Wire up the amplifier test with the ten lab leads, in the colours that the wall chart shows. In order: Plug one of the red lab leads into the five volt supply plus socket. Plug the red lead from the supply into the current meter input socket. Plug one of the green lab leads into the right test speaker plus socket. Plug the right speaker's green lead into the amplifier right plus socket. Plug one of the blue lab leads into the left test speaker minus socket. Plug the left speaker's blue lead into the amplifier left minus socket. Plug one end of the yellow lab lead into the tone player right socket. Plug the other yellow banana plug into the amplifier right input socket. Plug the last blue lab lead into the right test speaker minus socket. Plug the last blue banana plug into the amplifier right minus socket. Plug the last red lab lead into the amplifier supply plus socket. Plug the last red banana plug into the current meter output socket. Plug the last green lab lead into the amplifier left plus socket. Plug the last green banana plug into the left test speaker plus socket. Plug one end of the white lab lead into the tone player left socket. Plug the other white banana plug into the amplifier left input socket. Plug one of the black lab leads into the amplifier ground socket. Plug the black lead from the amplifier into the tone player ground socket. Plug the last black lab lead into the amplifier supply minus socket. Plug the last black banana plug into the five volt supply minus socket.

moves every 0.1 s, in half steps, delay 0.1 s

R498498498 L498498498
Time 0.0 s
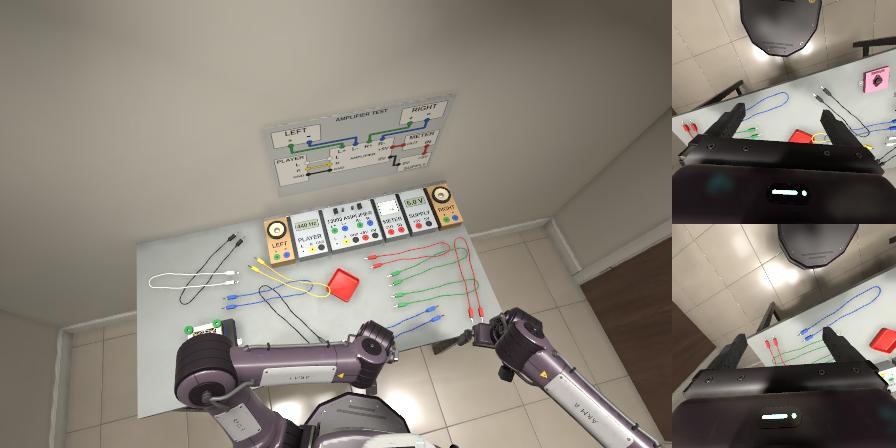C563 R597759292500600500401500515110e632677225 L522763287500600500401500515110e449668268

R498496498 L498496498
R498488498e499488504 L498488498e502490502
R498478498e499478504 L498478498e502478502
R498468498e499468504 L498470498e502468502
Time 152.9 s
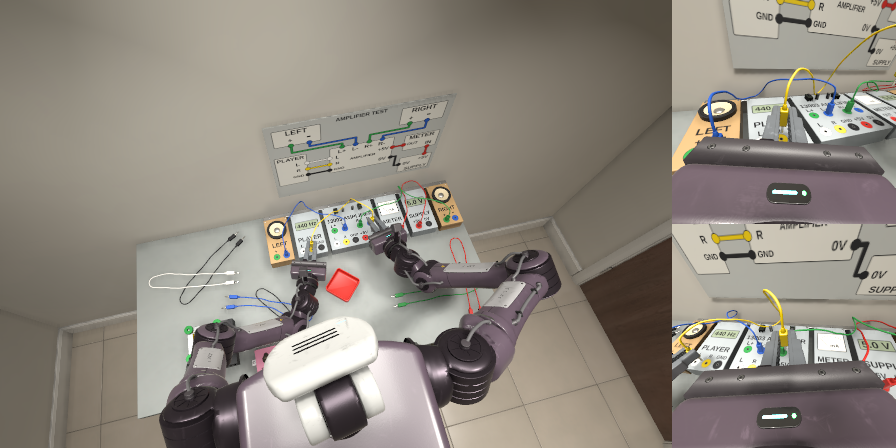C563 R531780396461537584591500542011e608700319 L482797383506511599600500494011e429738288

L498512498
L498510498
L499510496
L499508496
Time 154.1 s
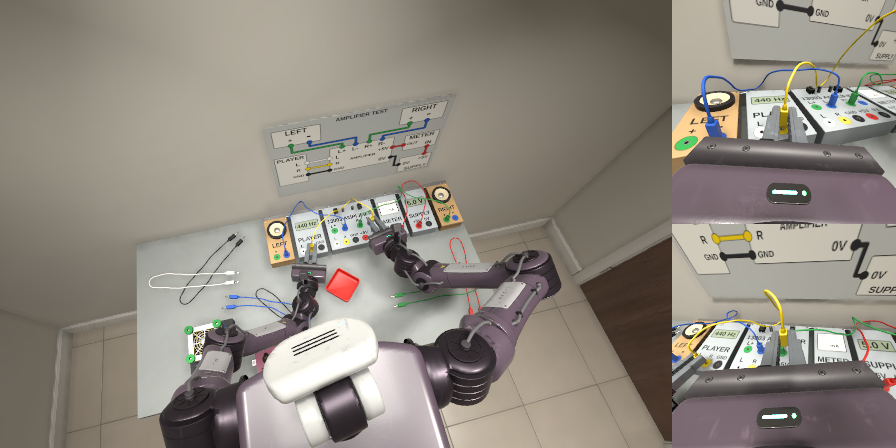C563 R531780396461537584591500542011e608700319 L482803383506511599600500494011e434741286

L498526498
L498526500
L498524500
hold
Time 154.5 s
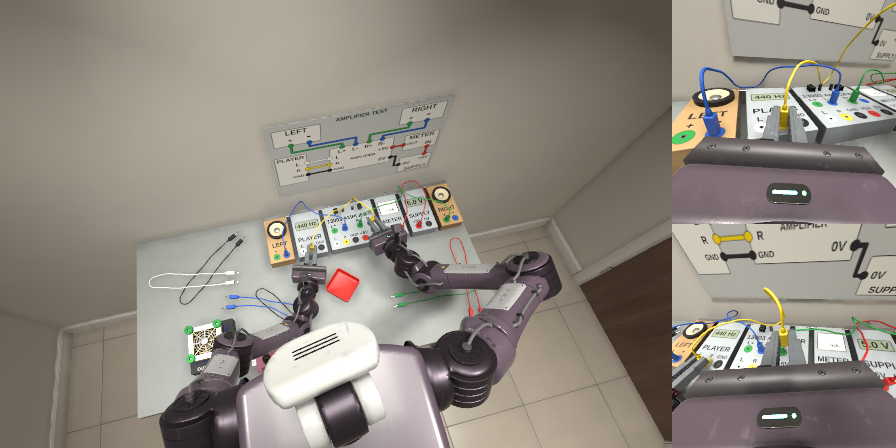C563 R532780396461537584591500542011e608700319 L482805383506509599600500494011e439742285

hold
L498512500
L498504500
L498498500
L498496498
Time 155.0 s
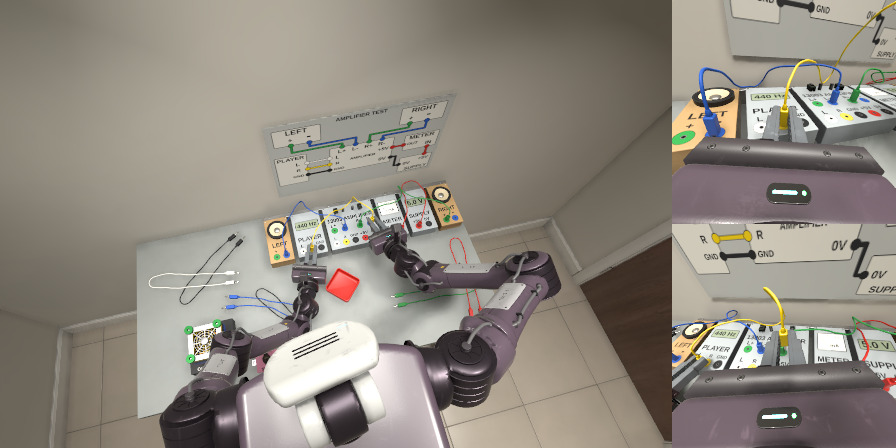C563 R531780396461537584591500542011e608700319 L482805383506510599600500494011e437742285

L498494498
hold
hold
hold
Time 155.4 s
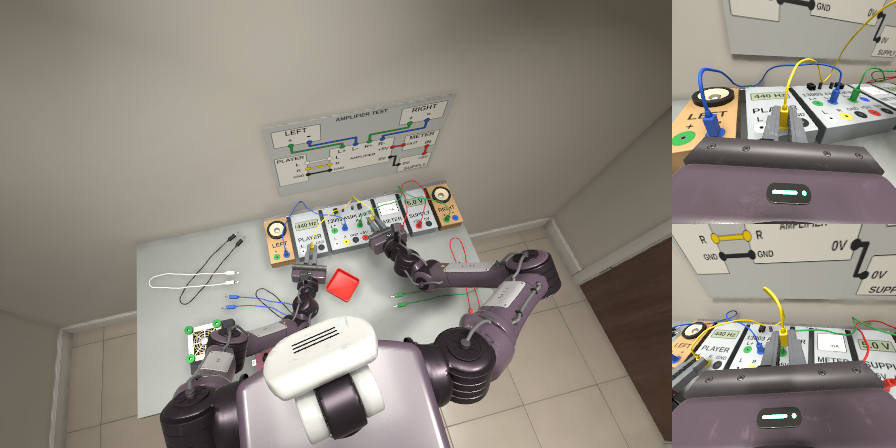C563 R531780396461537584591500542011e608700319 L482805383506512599600500494011e436742285

L498494498500500500516
hold
hold
hold
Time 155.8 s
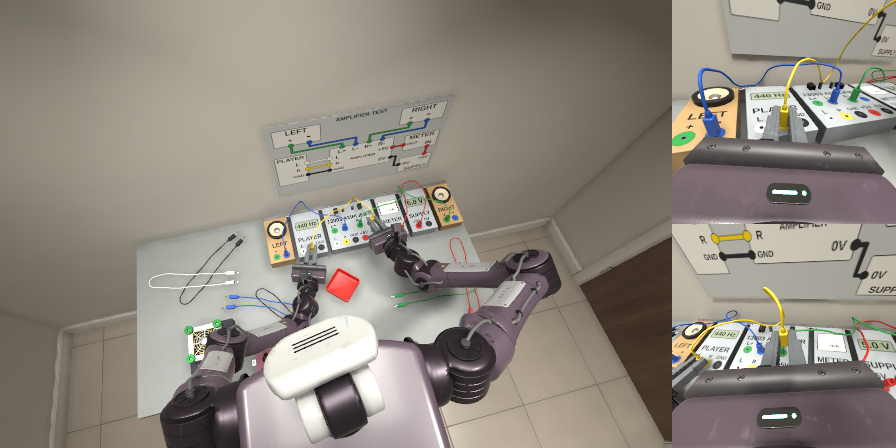C563 R531780396461537584591500542011e608700319 L482805383507512599600500493011e435741285

hold
hold
hold
L500498490e501496504
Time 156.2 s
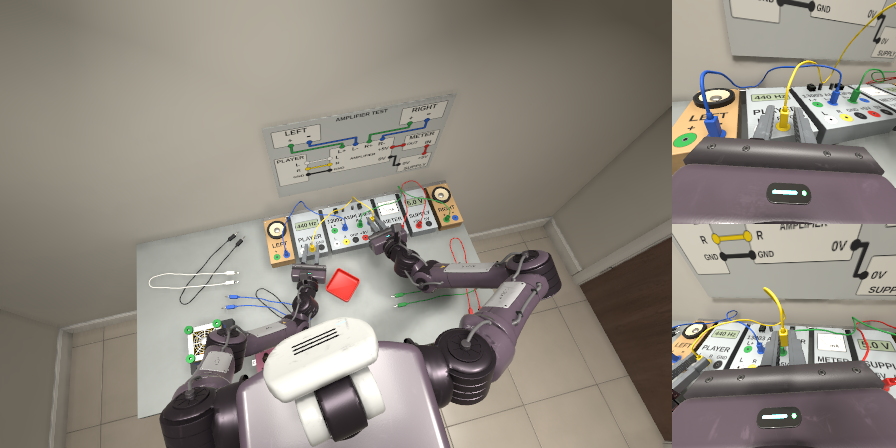C563 R531780396461537584591500542011e608700319 L482804383506512599600500494027e435741286

L497494479e491496503
L493488465e476498496
R497498495 L491482450e463498492
R489500492 L481468438e447494490
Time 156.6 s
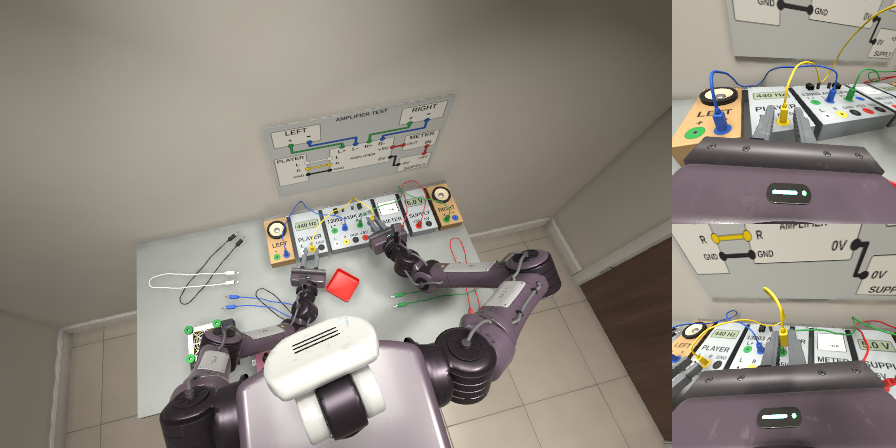C563 R531781396461537584591500542011e608700319 L482803379506512599600500494027e432741285

R480506487 L467456434
R458512469500502500500 L447444452e418478482
R440520453 L429434475e410468478
R434532452500504500500 L425434487e413464471
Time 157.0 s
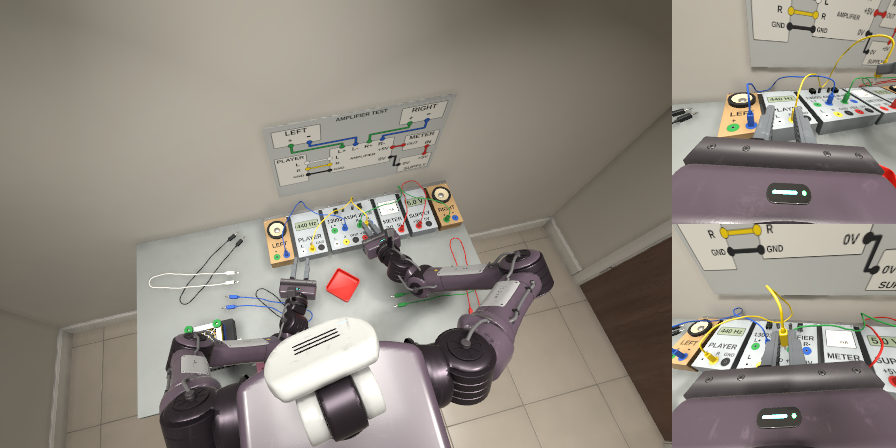C563 R525783392462537585591500541011e606703320 L472792366506512599600500494027e416737282

R439542462 L433440488e427464473
R454548485 L455456487
R471548504500502500500 L476474486
R484536512 L492488489
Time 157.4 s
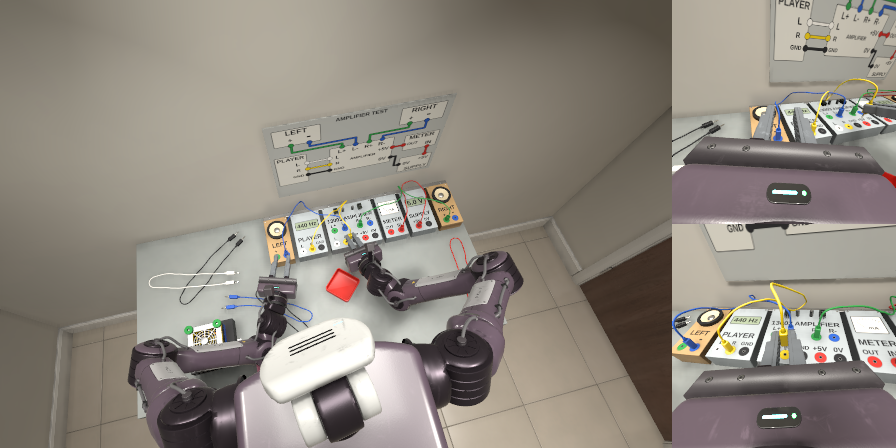C563 R513793386463537585592500539011e595713324 L460781364506512599600500494027e400729277

R492524513 L499494496
R497514508
R498506502
R498502500
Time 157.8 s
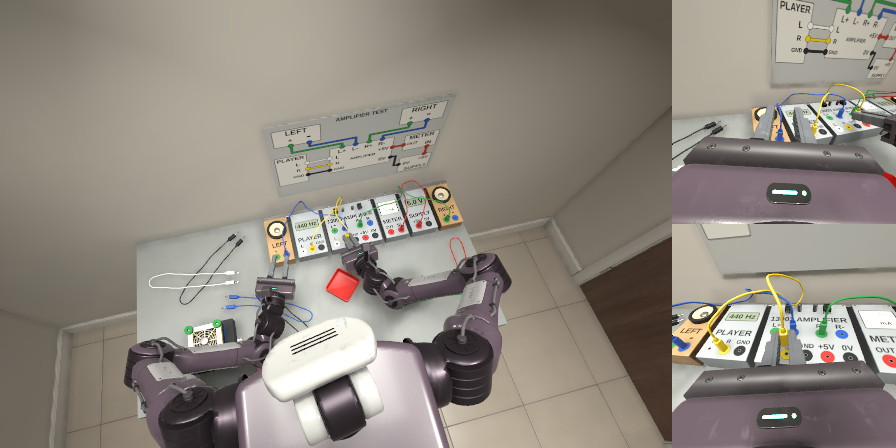C563 R511798389464537585592500539011e590717324 L459780363506512599600500494027e398728276

hold
hold
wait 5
R502496498
hold
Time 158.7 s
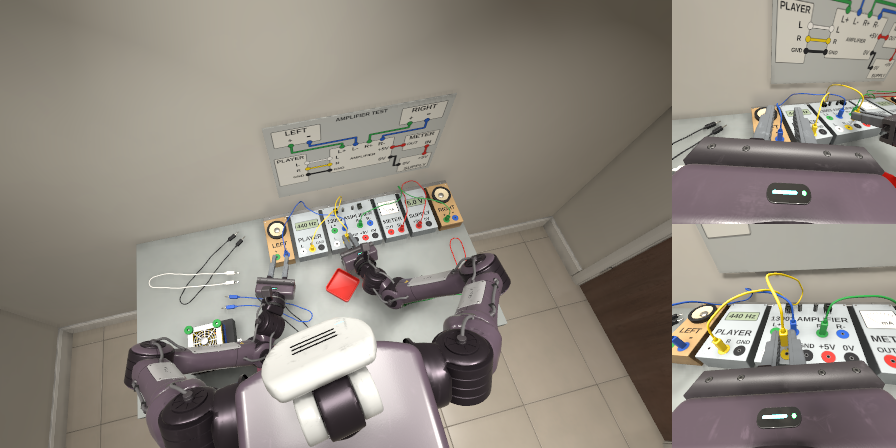C563 R511798389464537585592500539011e589718324 L459780363506512599600500494027e398728276

R500498498
hold
R500500498
R500506498
R500512500
R498512498
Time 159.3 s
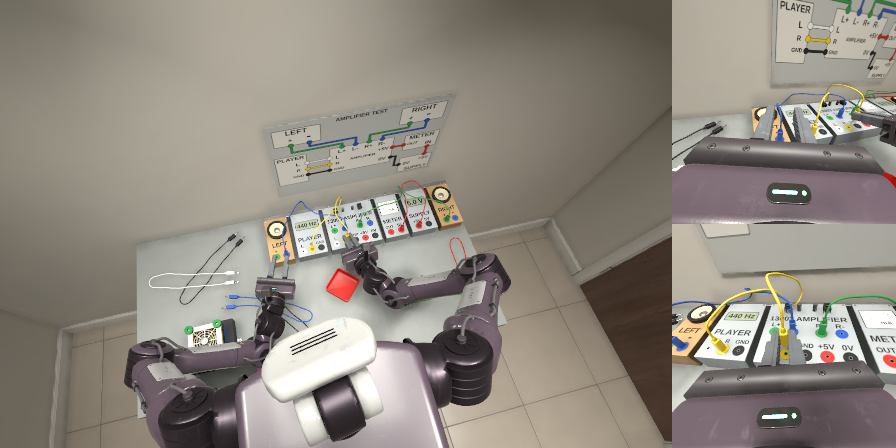C563 R511799389464537585592500539011e589718324 L459780363506512599600500494027e398728276

R500512498
R500510498
R500510498
R500510498
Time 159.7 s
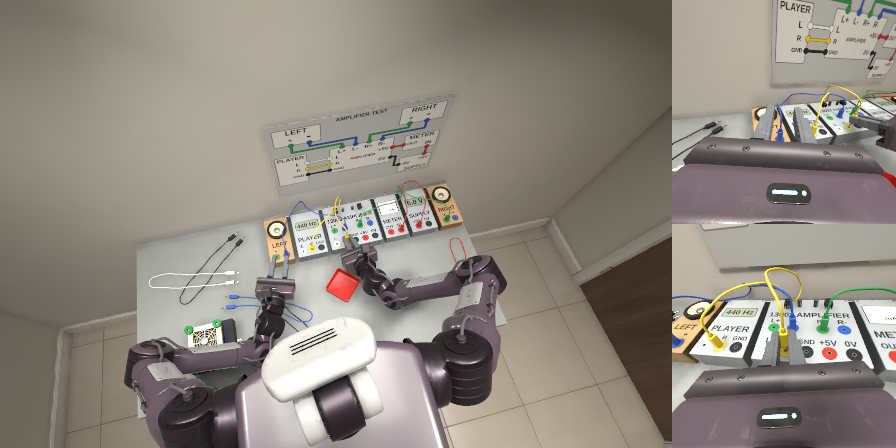C563 R511802389464537585592500539011e588720324 L459780363506512599600500494027e398728276

R500508498
R500506498
hold
hold
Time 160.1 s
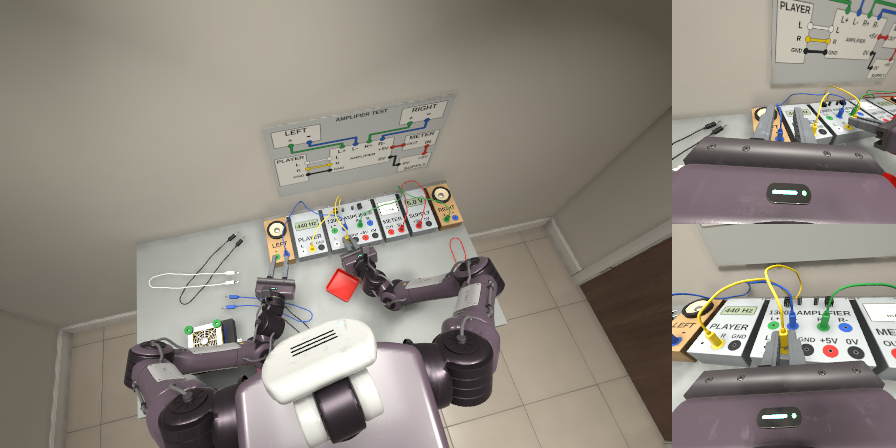C563 R511803389464537586592500539011e587721323 L459780363506512599600500494027e398728276

R500514498
R500524498
R500526498
R500528500
